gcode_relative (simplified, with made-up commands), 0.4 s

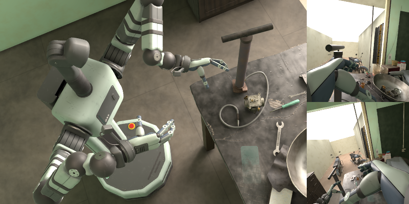R 431 -83 1571, -18 89 -43, 98 20 2, 81, tips 13 -10 103, 18 89 104, 3 90 105, -11 90 102. L 501 237 1295, 81 -30 -50, -49 -82 -31, 81, tips 13 10 103, 18 -89 104, 3 -89 105, -11 -90 102. Camera 717 -359 2584, -28 30 -91, 90 41 -15

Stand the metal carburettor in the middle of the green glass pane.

T1 G91 G1 X-1.0 Y0.3 Z0.3
T2 G91 G1 X-0.9 Y20.1 Z-43.0 A-3.2 B2.9 C14.7 S80.6
